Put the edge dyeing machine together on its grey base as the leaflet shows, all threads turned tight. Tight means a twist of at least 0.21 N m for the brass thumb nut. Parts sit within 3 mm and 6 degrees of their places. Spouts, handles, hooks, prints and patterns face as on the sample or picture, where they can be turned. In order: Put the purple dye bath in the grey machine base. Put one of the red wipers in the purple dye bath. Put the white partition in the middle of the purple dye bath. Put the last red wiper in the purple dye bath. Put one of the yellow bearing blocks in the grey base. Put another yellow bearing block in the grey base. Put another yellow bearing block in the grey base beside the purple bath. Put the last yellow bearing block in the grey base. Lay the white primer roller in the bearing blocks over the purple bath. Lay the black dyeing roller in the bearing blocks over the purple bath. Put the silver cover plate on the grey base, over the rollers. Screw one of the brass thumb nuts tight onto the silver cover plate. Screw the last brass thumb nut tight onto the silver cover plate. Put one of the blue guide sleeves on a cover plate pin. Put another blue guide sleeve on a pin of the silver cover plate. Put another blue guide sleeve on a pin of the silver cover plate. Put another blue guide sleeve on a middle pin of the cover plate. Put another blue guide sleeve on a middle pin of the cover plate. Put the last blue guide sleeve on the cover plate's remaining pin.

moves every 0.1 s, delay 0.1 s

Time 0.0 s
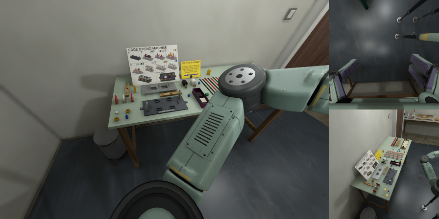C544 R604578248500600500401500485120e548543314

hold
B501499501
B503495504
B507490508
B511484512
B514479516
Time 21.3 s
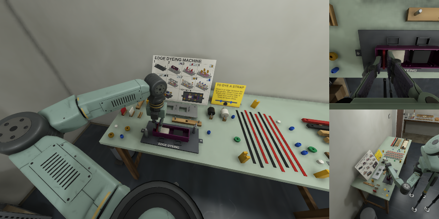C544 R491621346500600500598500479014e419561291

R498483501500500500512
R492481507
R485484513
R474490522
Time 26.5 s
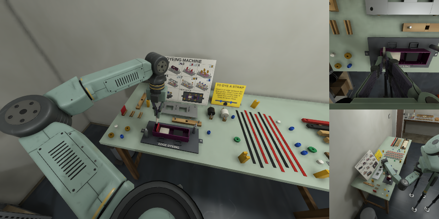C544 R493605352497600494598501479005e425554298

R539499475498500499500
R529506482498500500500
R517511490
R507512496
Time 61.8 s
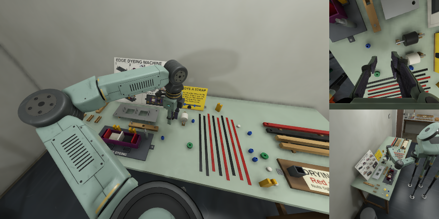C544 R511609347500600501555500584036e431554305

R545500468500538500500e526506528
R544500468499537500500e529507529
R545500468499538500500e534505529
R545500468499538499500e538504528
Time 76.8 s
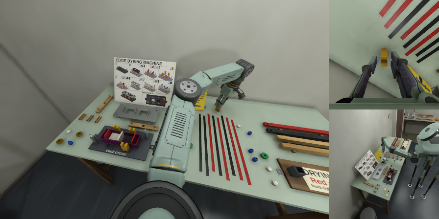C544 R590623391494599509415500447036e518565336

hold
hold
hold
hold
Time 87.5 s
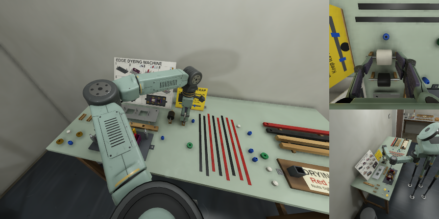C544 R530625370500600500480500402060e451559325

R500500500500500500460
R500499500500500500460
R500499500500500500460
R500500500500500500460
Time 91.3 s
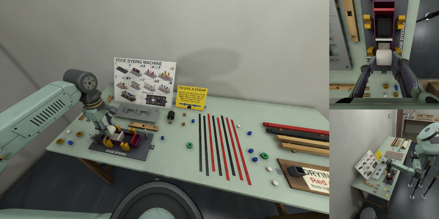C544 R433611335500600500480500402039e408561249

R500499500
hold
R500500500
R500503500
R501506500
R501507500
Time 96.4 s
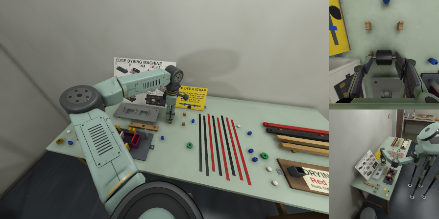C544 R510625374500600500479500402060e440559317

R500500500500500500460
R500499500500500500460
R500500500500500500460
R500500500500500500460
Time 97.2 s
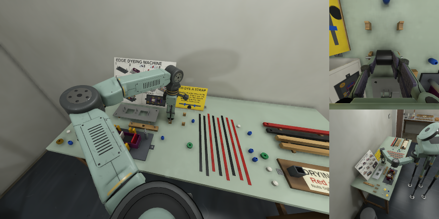C544 R510625374500600500479500402039e440559317

R500490500
R498478499
R490469492
R481466485
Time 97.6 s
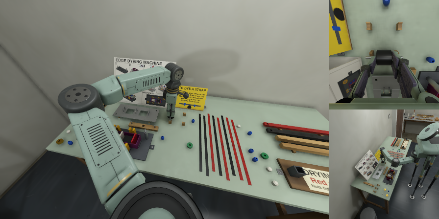C544 R510621374500600500479500402039e440557316

R472470477
R465475472
R461480469
R459484468
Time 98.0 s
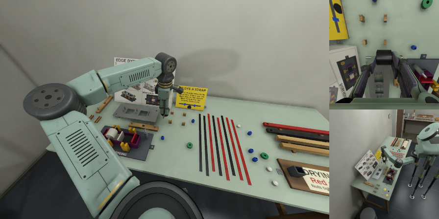C544 R498608365500600501479501402039e431551304

R459487468
R460488468
R459489467
R458491466
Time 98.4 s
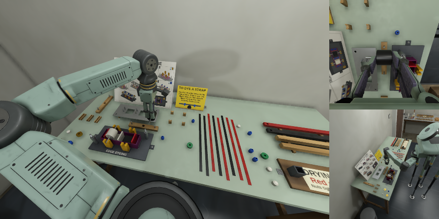C544 R481602351500600501480501402039e419550285

R458495466
R459501468
R465511472
R471520477
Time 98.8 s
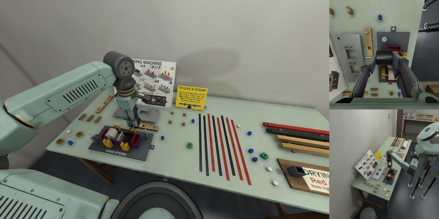C544 R463599337500600501479501402039e412553264

R482524486
R493522495
R499517499
R500511500
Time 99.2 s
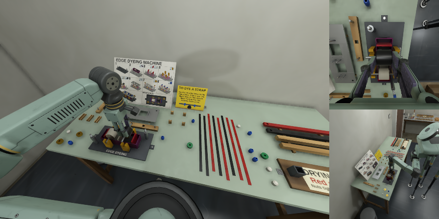C544 R455609331500600500479500402039e409560254

R500505500
hold
hold
hold
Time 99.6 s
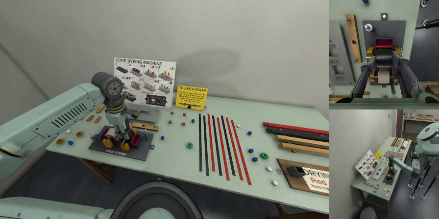C544 R455612331500600500479500402039e408561254

R500502500
R499506499
R499508499
R500507500
R500508500
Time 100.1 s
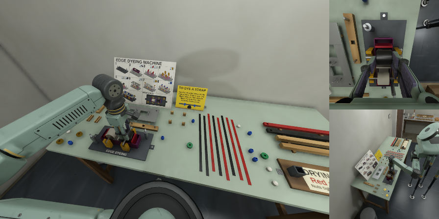C544 R455614330500600500479500402039e408562254

R500509500
R500506500
hold
hold
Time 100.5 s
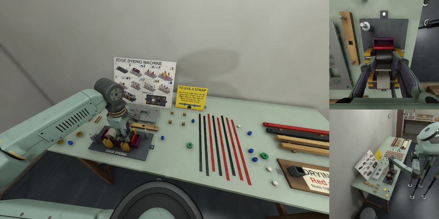C544 R455617330500600500479500402039e408564254

R500500500500500500510
R500500500500500500509
hold
hold
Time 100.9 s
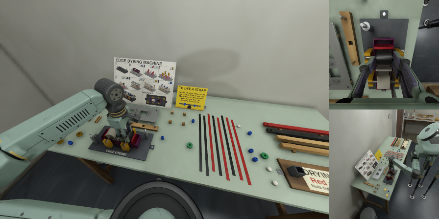C544 R455617331500600500479500402047e408564254

R500498500
R500490500
R500482502500500500540
R500482512500500500540
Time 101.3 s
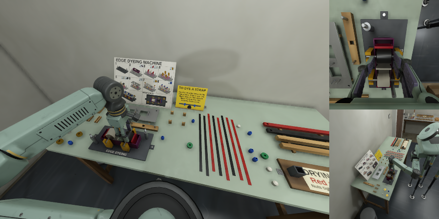C544 R455614331500600500479500402048e408563254

R500489524500500500540
R500498538500500500540
R500505548500500500540
R500510553500500500540
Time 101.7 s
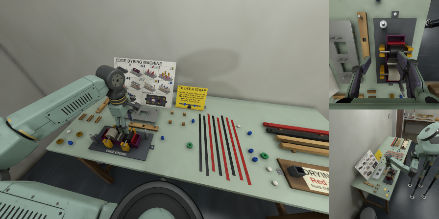C544 R455611343500600500480500402071e409560263

R500512554501500500540
R500512554501500501536
R499513555
R499515552
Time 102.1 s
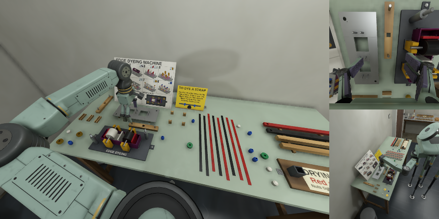C544 R455615366500600499480499402106e415562283

R500518546
R500519533
R500518518
R499512507
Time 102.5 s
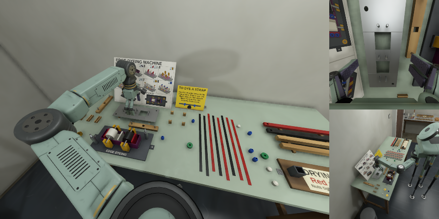C544 R455623383500600499480499402120e422566298

hold
hold
R500500500
R500502500
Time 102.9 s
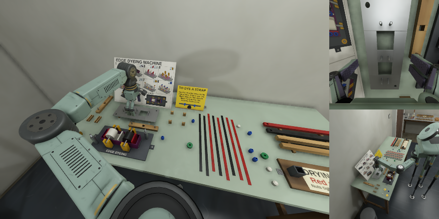C544 R455625384500600500480500402120e423567300

R499509498
R498516497
R499520498
R500520499
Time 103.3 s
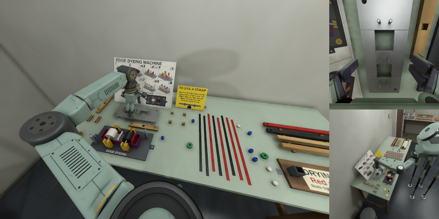C544 R454630383500600500480500402120e422569299

R500517500
R500514500
R500508500
hold
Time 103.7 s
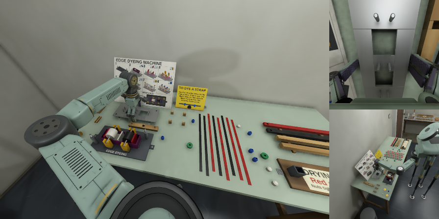C544 R454637383500600500480500402120e421573299

hold
R500500500500500500460
R500500500500500500460
R500500500500500500460
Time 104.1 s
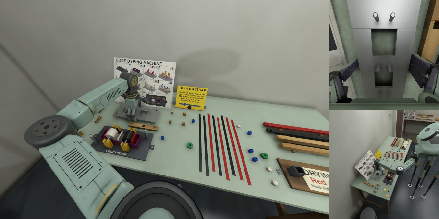C544 R454637383500600500480500402118e421573299

R500500500500500500460
R500500500500500500460
R500500500500500500490
R500500500500500500490
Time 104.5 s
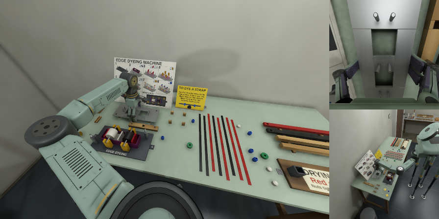C544 R454637383500600500480500402109e421573299

R500500500500500500490
hold
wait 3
R500489499
R499476496
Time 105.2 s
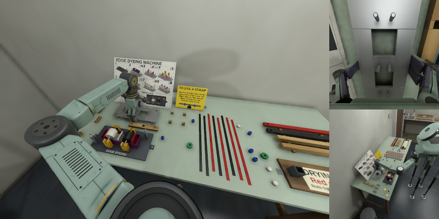C544 R454636383500600500480500402109e421573299

R497464486
R495459474
R493461463
R491468457
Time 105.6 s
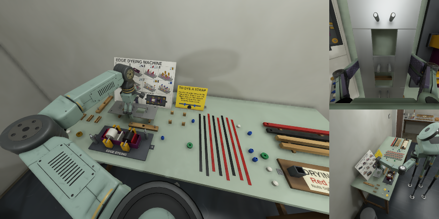C544 R453622375499600501480501402109e419566293

R490474453
R490477449
R490480448
R489483448
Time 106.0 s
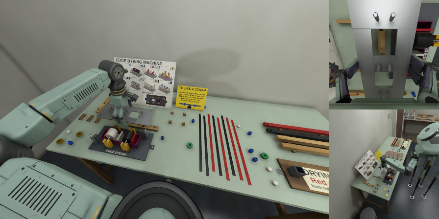C544 R449611354499600501480501402109e412560275

R490492452
R491500456
R494509470
R497515484
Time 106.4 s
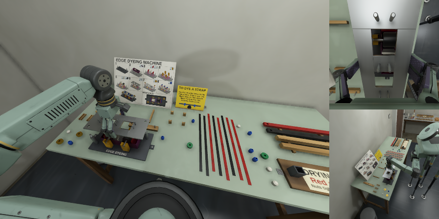C544 R444609335499600501480501402109e409559255

R499515494
R500510498
R500504500
R500501500
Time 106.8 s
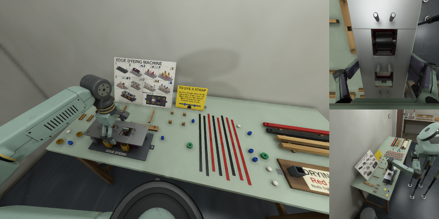C544 R444615333500600500480500402109e408563250

hold
hold
R500502500
R500505500
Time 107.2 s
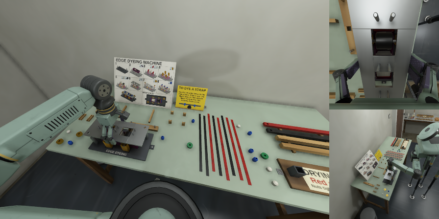C544 R444615333500600500480500402109e408563250

R500507500
R500506500
hold
hold
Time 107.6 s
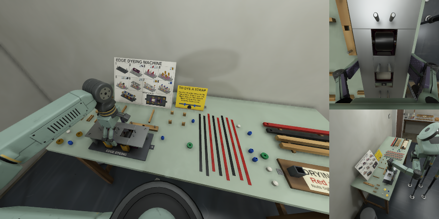C544 R444619333500600500480500402109e408564250

hold
R500504500
R500509500
R500510500
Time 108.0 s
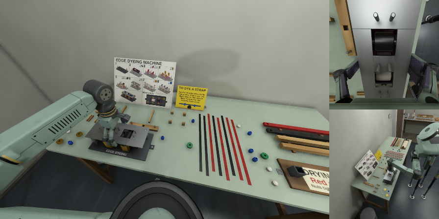C544 R444620333500600500480500402109e407565250

R500507500
R500504500
hold
hold
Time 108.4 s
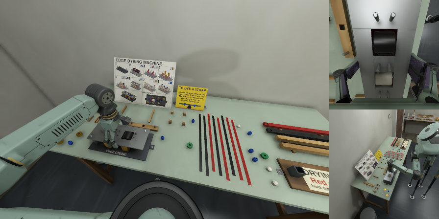C544 R444623333500600500480500402109e407567250

R500500500500500500511
hold
hold
hold
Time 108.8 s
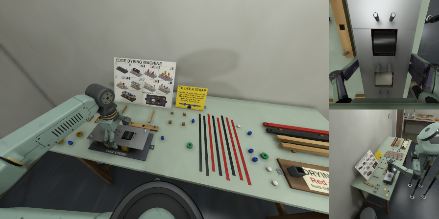C544 R444623333500600500480500402119e407567250

R500495500
R500484500
R497472500500500500460
R493464501500500499460
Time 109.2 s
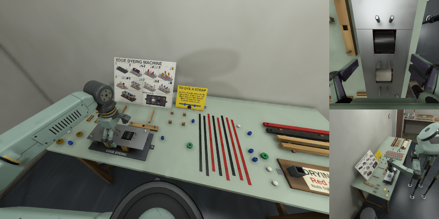C544 R444618333500600500480500402120e407565250

R483464502500500499460
R469470505500500500460
R458480507500500500460
R453493508499500500460
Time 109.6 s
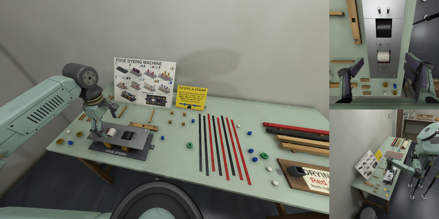C544 R434604335500600501480501402095e408560249

R449502508499500501460e502491498
R450507509500500501464e502491499
R449510508e500500503
R449514509
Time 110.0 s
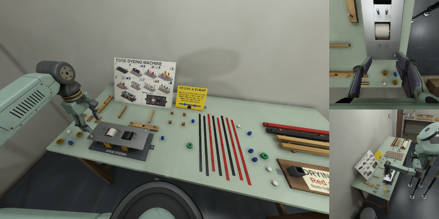C544 R412605338501600500480500402059e409558249

R452518509
R452521509
R456525507
R462529506
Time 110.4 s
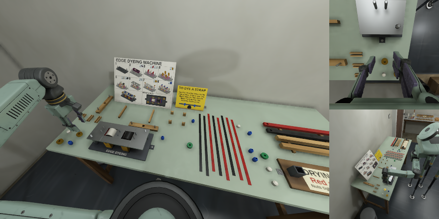C544 R392613342501600500480500402046e408562253

R473530505
R487526503
R495519501
hold
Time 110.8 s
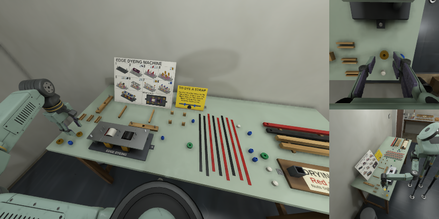C544 R382624343501600500480500402046e407568257

hold
hold
R500506500
R500512499
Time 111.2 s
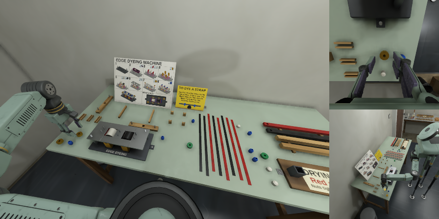C544 R382625343500600500480500402046e407569257

R500515499
R500514500
R500513500
R500511500
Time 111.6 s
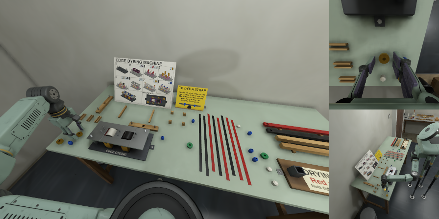C544 R382631343500600500480500402046e407572256

R500506500
hold
R500500500
R500500500500500500460
R500500500500500500460
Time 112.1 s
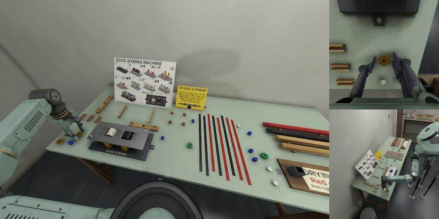C544 R382634343500600500480500402046e407573256

R500500500500500500460
R500500500500500500460
hold
hold
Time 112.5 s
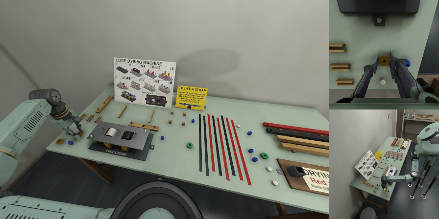C544 R382634343500600500480500402028e407573256

hold
hold
hold
hold
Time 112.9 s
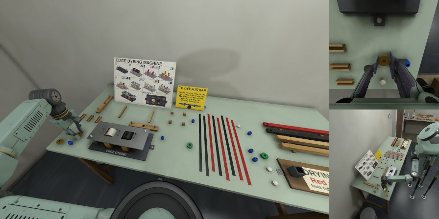C544 R382634343500600500480500402028e407573256

R501489500500497500500
R503477500500494500500
R511466499500487500500
R522461498500479500500
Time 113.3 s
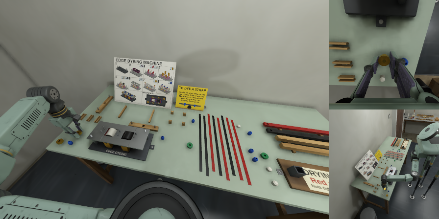C544 R383629343500600500484500401028e407571256

R533464498500476500500
R542469498500475499500
R546475497500474499500
R548479497500474499500
